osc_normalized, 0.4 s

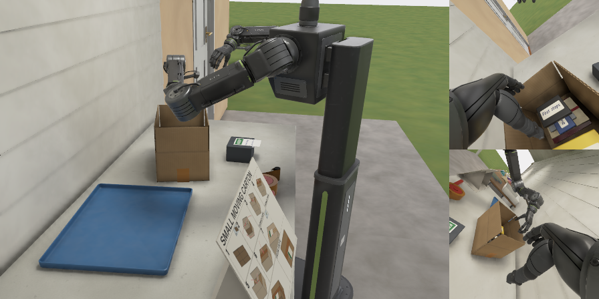R 555 -227 356, 14 34 -93, -11 94 33, 70, tips 13 -2 104, 17 80 105, 4 81 105, -10 82 102, -23 82 89. L 547 79 268, -2 0 -100, -66 75 1, 81, tips 13 8 104, 18 -87 105, 3 -88 105, -10 -88 102, -23 -87 86. Base. Camera -470 1327 746, 49 -77 -40, -84 -54 1

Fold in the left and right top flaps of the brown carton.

[0.005, -0.025, -0.008, 0.004, 0.001, 0.000, -0.73, 0.000, 0.000, 0.000, 0.000, 0.000, 0.000, 0.000, 0.000, 0.000, 0.000, 0.000, 0.000, 0.000, 0.000, 0.000, 0.005, -0.023, -0.001, 0.003, 0.001, 0.000, -1.00, 0.000, 0.000, 0.000, 0.000, 0.000, 0.000, 0.000, 0.000, 0.000, 0.000, 0.000, 0.000, 0.000, 0.000, 0.000, 0.202, -0.549, 0.293]
